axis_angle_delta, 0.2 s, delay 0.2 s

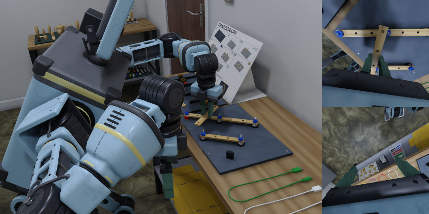R 349 -384 231, 0 -1 -100, 0 100 -1, 110. L 484 152 77, 1 0 -100, 84 -54 0, 19. Base. Camera 386 -996 744, -6 88 -48, 100 3 -8

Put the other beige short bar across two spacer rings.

right position: 0.0 0.0 0.0
left position: 0.2 -0.2 -0.2; rotation: -0.59 -0.81 0.02 0.2; gripper: 0.0
base: 0.0 0.0 0.0
